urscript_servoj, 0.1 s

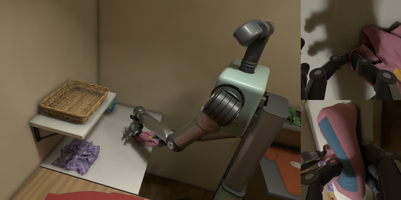R joints -27 -8 -12 92 2 -9 165, 441 -65 825, 82 19 -54, -52 -15 -84, 7, tips 0 -14 145, 23 7 147, 0 11 147, -23 7 147. L joints 20 -8 -20 65 -9 -81 89, 562 13 846, 8 -7 -99, -52 -86 2, 0, tips 0 8 146, 23 -77 145, 0 -7 148, -23 -77 145. Torso joints 925. Base. Camera 18 928 1833, 38 -75 -53, -84 -52 13
servoj([-0.4774, -0.1325, -0.2071, 1.6038, 0.0281, -0.1566, 2.8738]) # right
rq_move(241) # right
set_thumb([0.000, -0.014, 0.145]) # right
set_index([0.023, 0.007, 0.147]) # right
set_middle([0.000, 0.011, 0.147]) # right
set_ring([-0.023, 0.007, 0.147]) # right
servoj([0.3496, -0.1479, -0.3515, 1.1370, -0.1512, -1.4073, 1.5600]) # left
rq_move(255) # left
set_thumb([0.000, 0.008, 0.146]) # left
set_index([0.023, -0.077, 0.145]) # left
set_middle([0.000, -0.007, 0.148]) # left
set_ring([-0.023, -0.077, 0.145]) # left
set_torso([0.925])
set_base([0.000, 0.000, 0.0000])

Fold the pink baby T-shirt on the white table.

rq_move(255) # right
set_thumb([0.000, -0.011, 0.145]) # right
set_index([0.023, 0.007, 0.146]) # right
set_middle([0.000, 0.008, 0.146]) # right
set_ring([-0.023, 0.007, 0.146]) # right
servoj([0.3515, -0.1475, -0.3513, 1.1287, -0.1499, -1.4006, 1.5598]) # left
set_thumb([0.000, -0.023, 0.126]) # left
set_index([0.023, -0.078, 0.145]) # left
set_middle([0.000, 0.037, 0.114]) # left
set_ring([-0.023, -0.078, 0.145]) # left
set_base([0.000, 0.000, 0.0001])
